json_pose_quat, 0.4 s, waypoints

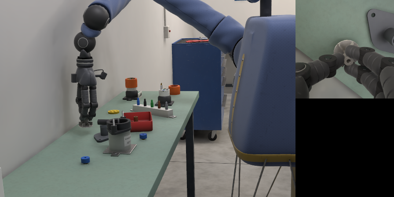R 703 28 69, 6 3 -100, -55 84 -1, 0, tips 0 -11 176, 15 10 178, -15 10 177. Base. Camera 338 1512 435, 9 -98 -20, -100 -8 -4
{"arm": {"position": [0.703, 0.028, 0.069], "rotation": [0.034, -0.287, 0.957, 0.005], "gripper": 0.000, "thumb": [0.000, -0.011, 0.176], "index": [0.015, 0.010, 0.178], "middle": [-0.015, 0.010, 0.177]}, "base": [0.000, 0.000, 0.000]}

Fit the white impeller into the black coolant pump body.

{"arm": {"position": [0.659, 0.084, 0.115], "rotation": [0.246, -0.390, 0.887, 0.022], "thumb": [0.000, 0.002, 0.170], "index": [0.015, 0.000, 0.173], "middle": [-0.015, 0.002, 0.174]}}
